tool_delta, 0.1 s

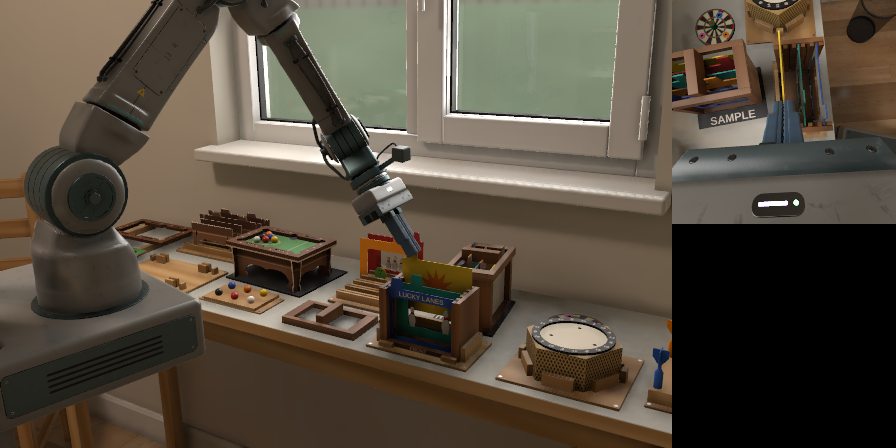R 116 417 1198, 49 81 -32, -55 0 -84, 1. Base. Camera 578, -1 29 96, 100 3 0

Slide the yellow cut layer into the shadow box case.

R483500524500500500499 B500500500
